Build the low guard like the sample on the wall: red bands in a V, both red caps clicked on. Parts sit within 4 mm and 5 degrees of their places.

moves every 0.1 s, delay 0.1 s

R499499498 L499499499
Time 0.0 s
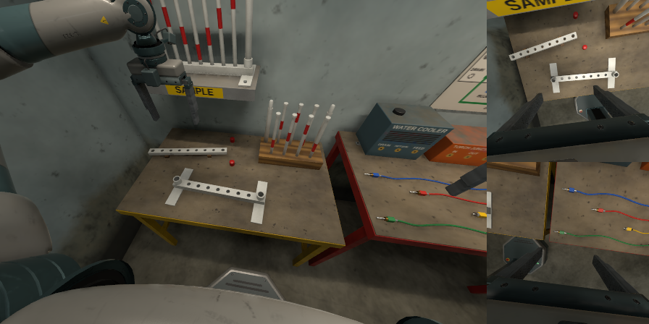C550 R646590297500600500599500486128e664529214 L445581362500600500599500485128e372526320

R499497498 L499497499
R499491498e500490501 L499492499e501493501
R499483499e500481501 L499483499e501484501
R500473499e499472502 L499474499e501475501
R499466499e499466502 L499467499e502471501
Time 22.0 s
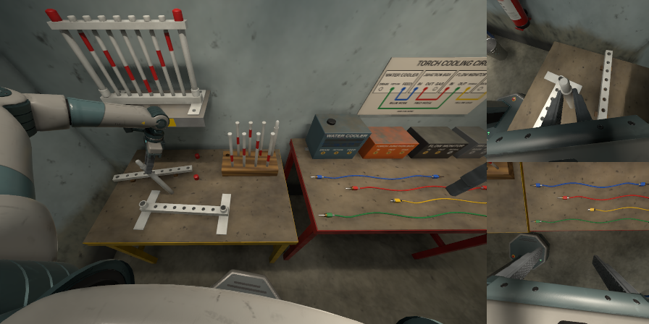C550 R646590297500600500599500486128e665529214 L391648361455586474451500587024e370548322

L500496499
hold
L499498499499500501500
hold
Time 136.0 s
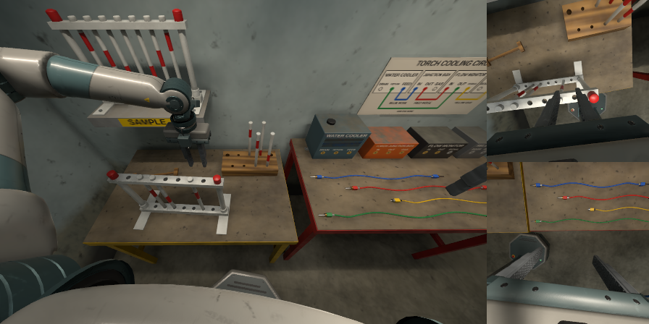C550 R646590297500600500599500486128e665529214 L460618348499600499600501495040e381529328

L553488550e559496531
L553492550500500499503e561500529
L554493551
L553494551
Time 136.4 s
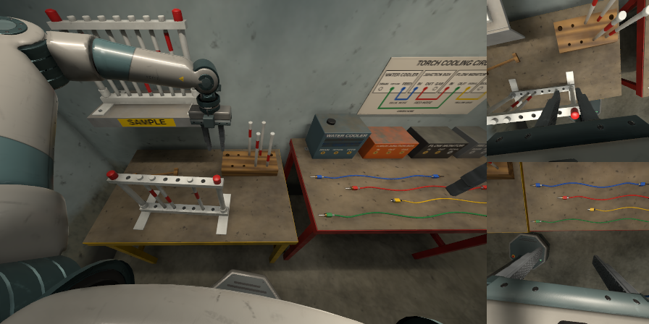C550 R646590297500600500599500486128e664529214 L476614363499600498600501496042e399526337

L554492551
L553492551
L553496550
L553501550
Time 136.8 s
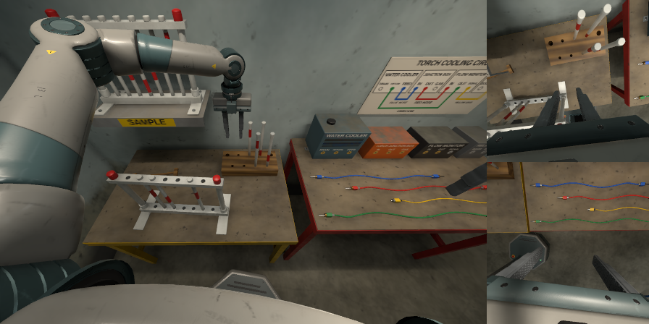C550 R646590297500600500599500486128e664529214 L493612380500600497600500496043e418528344

L552510548502501500500
L550518546503501500500
L542524539
L532526530503501499500
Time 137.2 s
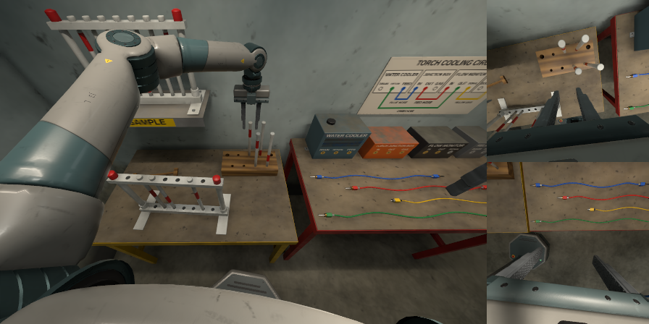C550 R646590297500600500599500486128e664529214 L510613395500600497600500495043e441534348

L519524519
L508520510
L501513504
L498507501
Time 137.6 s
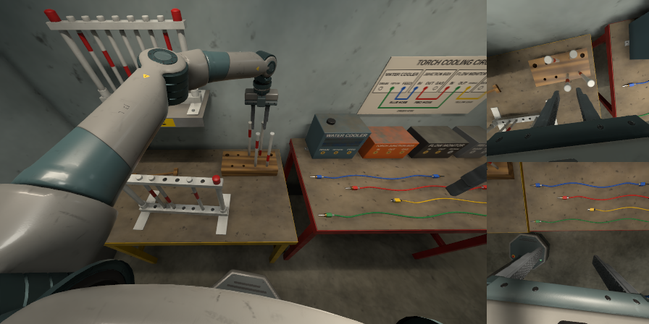C550 R646590297500600500599500485128e664529213 L519621403500600499600500494043e454542348

hold
hold
hold
hold
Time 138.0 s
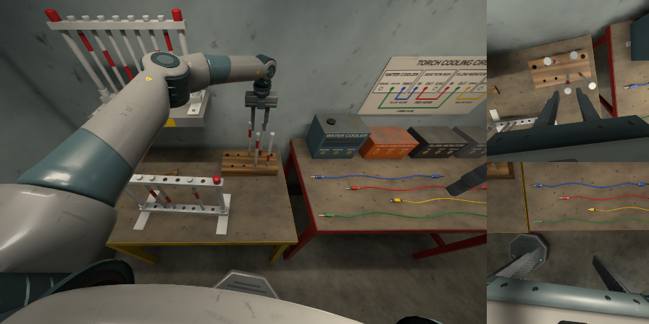C550 R646590297500600500599500486128e664529213 L519623403500600500600500494043e454543348

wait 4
L499498498
hold
hold
hold
L498503499
L498507498500500500496e507502500
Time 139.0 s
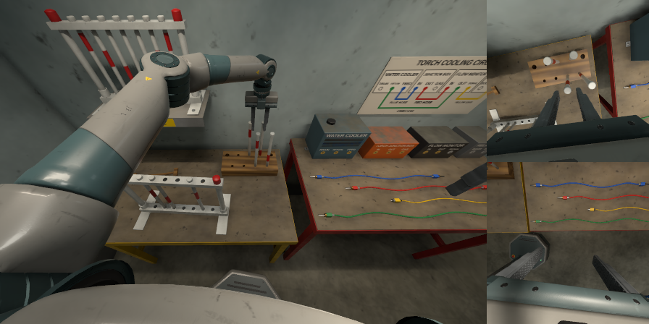C550 R646590297500600500599500486128e664529213 L519623403500600500600500494043e454543348

L498514498e507506500
L499519498501500500495e507510501
L499519498
L499516498
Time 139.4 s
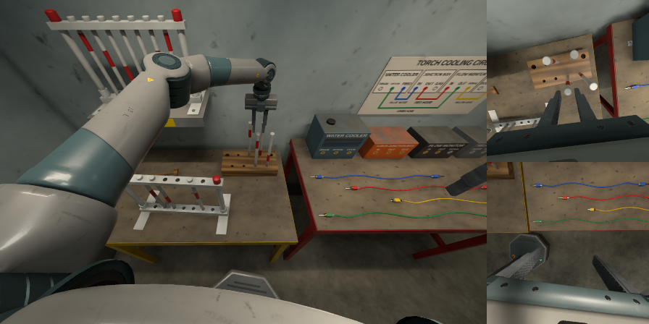C550 R646590297500600500599500486128e664529214 L519626403500600500600500494034e454544348

L498510499500500500500
hold
hold
L499500498500500500466
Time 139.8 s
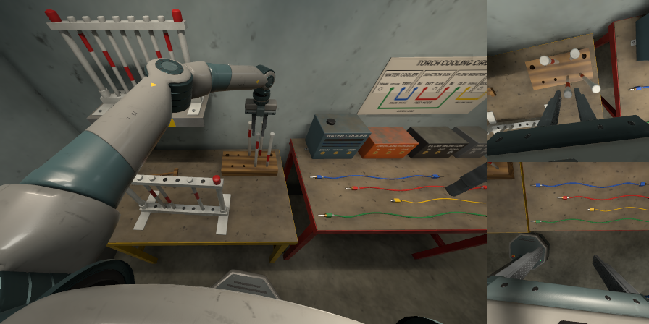C550 R646590297500600500599500486128e664530213 L519631403500600500600500494034e455546348

hold
hold
hold
hold
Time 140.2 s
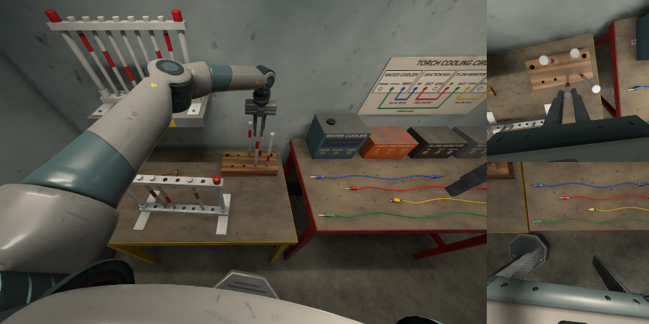C550 R646590297500600500599500486128e664530214 L519631403500600500600500494021e455547348

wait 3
L499493499
L499485499
L499469499
L498455498
L494443497
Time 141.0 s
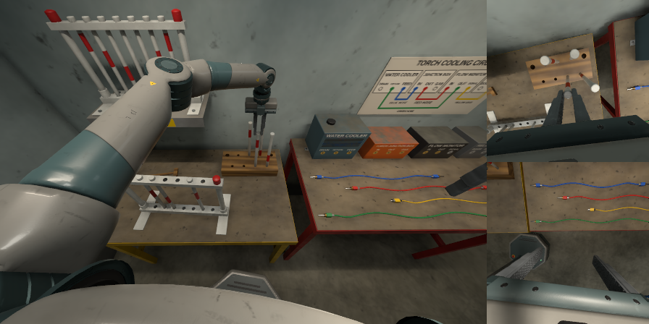C550 R646590297500600500599500486128e664530213 L519628403500600500600500494021e454545348

L488439494
L475440489
L461445483
L449451478
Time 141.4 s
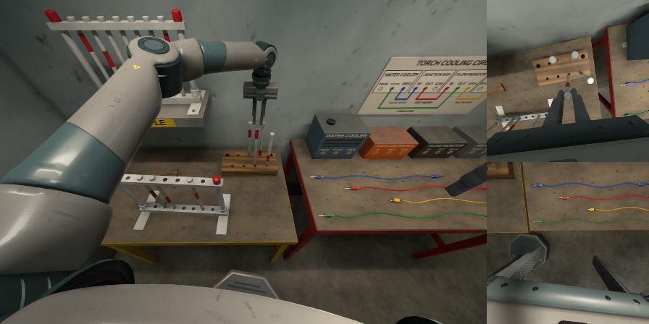C550 R646590297500600500599500486128e664530213 L516611402500600500600500494021e450534348

L441456476e437468490
L437460474e436471487
L436463473e437474484
L435465472e436479481
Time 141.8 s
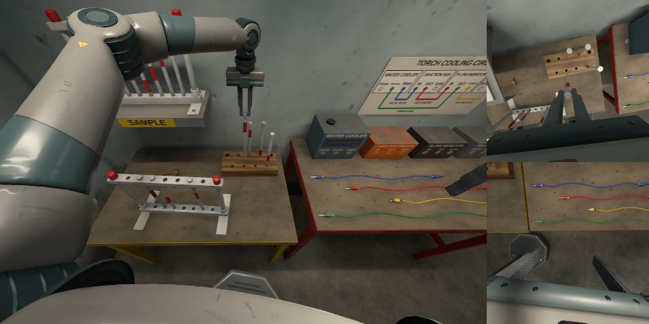C550 R646590297500600500599500486128e664530213 L500596395500600501600500494021e430523345

L434466472e437482478
L434467472e439484476
L433469471e440486473
L433470470
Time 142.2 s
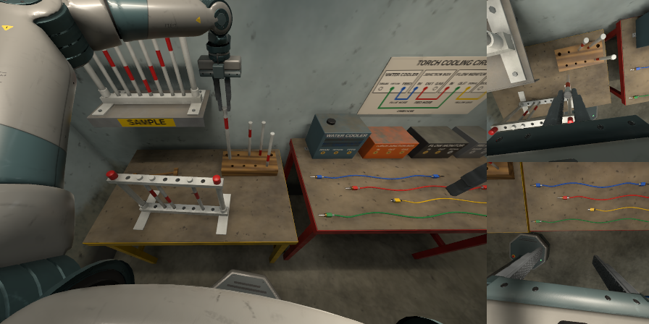C550 R646590297500600500599500486128e664530213 L478584386500600501600500494021e405515336

L433471470
L433470470499499500500
L434470470
L434469470e450496463
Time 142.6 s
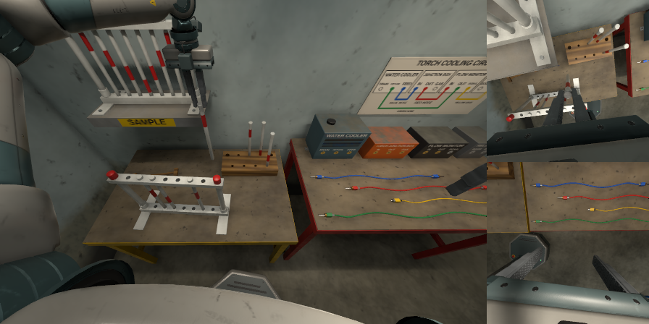C550 R646590297500600500599500486128e664530214 L460577379500600501600500494021e391513328

L434468471500499500500e452497461
L434467472500498500500e455499461
L434467472e458502461
L434469471e460505461
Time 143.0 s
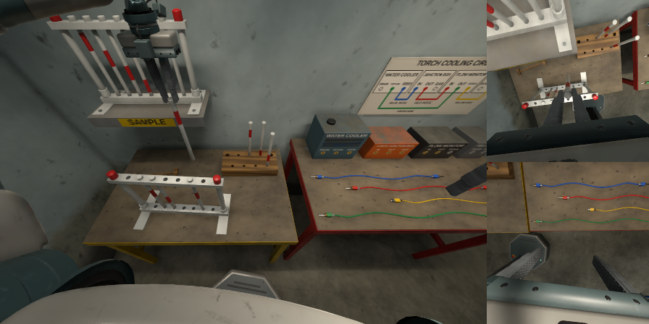C550 R646590297500600500599500486128e665530214 L440567370500600501600500496021e375512316

L434471469e461508460
L434475466e462512459
L435478463e462517458
L435482460e464520458
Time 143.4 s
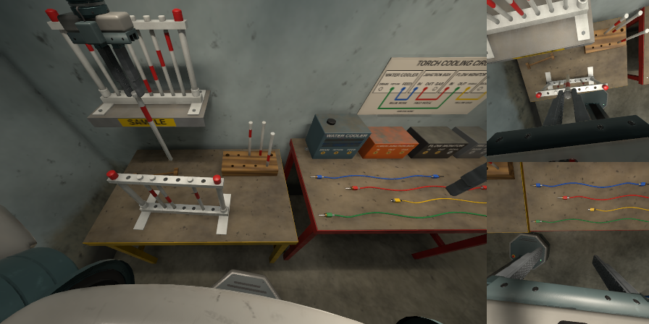C550 R646590297500600500599500486128e665530214 L420558361500600501600500497021e362515303

L436485459499501500500e467522459
L442489461e471521461
L448492465499502500500e476515462
L457496470e481508464
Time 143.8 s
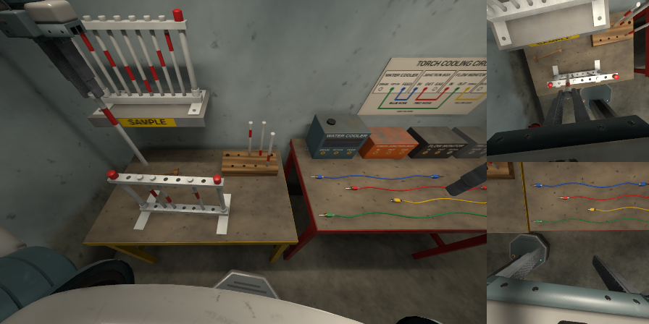C550 R646590297500600500599500486128e665530214 L401553349500600500600500496021e351521290

L466500475e485505468
L476505481e489506476
L485510488e492508485
L493511494
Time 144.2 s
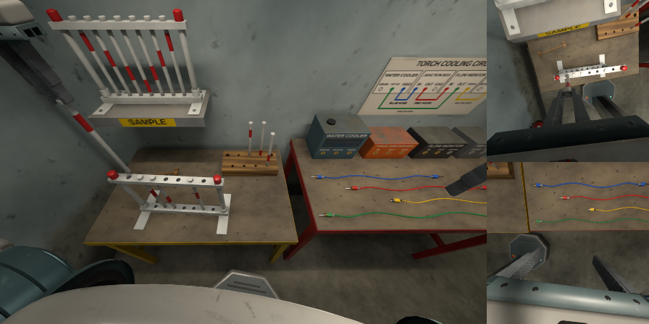C550 R646590297500600500599500486128e665529214 L388553341501600500600499495021e344525278

L497508498
hold
hold
hold
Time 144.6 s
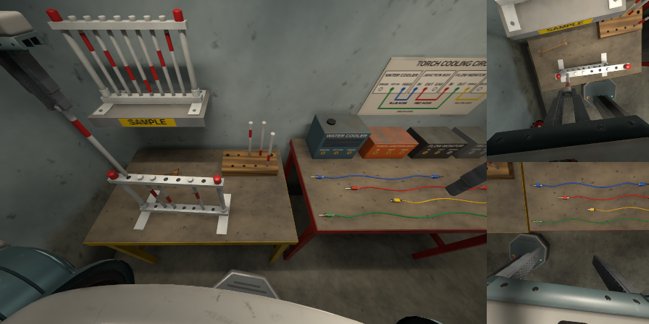C550 R646590297500600500599500486128e665529214 L387556340500600500600500495021e344526277

hold
hold
hold
L501499499
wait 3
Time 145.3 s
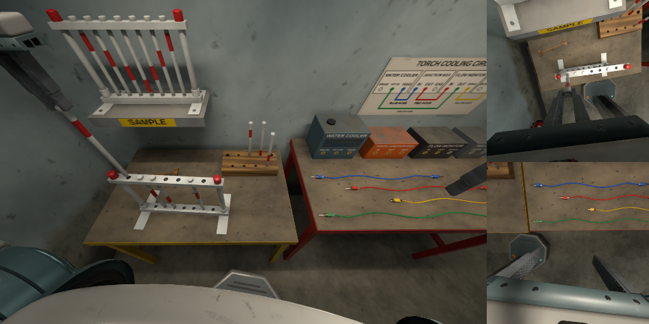C550 R646590297500600500599500486128e665529214 L387556340500600500600500495021e344526277

hold
L500499498
L500500498
L500502498
L499504498
L499505499
